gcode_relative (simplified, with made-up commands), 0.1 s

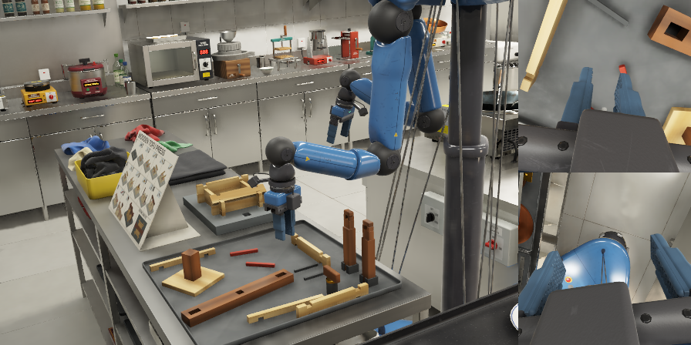R 324 -302 161, 24 -8 -97, -32 -95 0, 94. L 330 441 98, 1 -1 -100, 43 90 0, 27. Base. Camera -71 1766 719, 31 -90 -31, -95 -30 -7

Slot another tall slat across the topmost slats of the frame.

T2 G91 G1 X-16.4 Y22.3 Z-2.6 A-0.2 B0.1 C7.7 S26.8
